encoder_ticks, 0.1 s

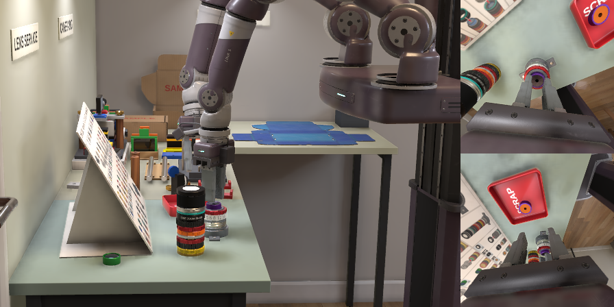R joints 10 44 36 87 51 28 -150, 425 -173 118, -1 38 -93, -100 -2 0, 43. L joints -29 50 31 81 0 18 165, 417 -5 91, 0 0 -100, -69 -72 0, 24. Torso joints 867. Base. Camera 672 1644 542, -17 -96 -21, -99 17 2
2167,2544,2454,3034,2626,2371,344,43,1723,2621,2396,2967,2047,2252,3924,24,867,0,0,2048

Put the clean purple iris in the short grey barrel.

2202,2522,2472,3037,2665,2435,289,76,1724,2631,2397,2960,2047,2248,3924,24,866,0,0,2048
